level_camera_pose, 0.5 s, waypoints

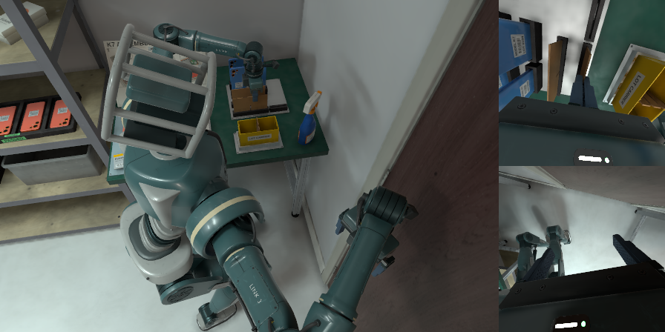R 229 746 290, 0 100 0, 54 0 -84, 110. L -5 920 993, 0 100 0, 15 0 -99, 1. Base. Camera 1739, -2 81 58, 100 3 0
R557686322500600500554500416110 L499730498500600500515500401001 B500500500

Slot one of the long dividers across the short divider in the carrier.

L499710496501600500514500401000
